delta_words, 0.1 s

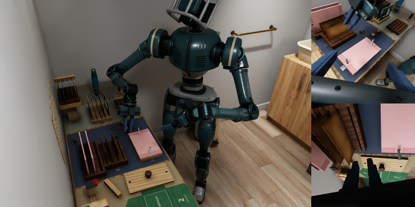R -152 827 1017, -9 85 -53, 88 31 35, 19. L 63 757 987, -73 57 38, 50 7 86, 110. Base. Camera 980, 0 55 84, 100 1 0

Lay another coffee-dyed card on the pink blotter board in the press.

R left 31 up 3 near 14 tipaway 3 tipright 9 L right 0 B500500500
